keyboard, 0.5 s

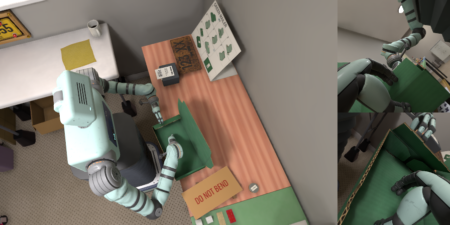R -49 1325 352, 2 100 -6, -11 6 99, 61, tips 12 3 104, 17 75 106, 3 77 105. L -118 1279 489, 30 66 -68, -27 75 60, 44, tips 13 -10 104, 17 -65 105, 4 -68 105. Base. Camera 2202, -5 92 39, 100 5 0

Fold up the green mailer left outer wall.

R> d1 s1 x1 index 1 3 0 middle 1 -1 0 L> d7 f8 s12 i9 j4 z5 thumb 0 2 0 middle 0 -3 0
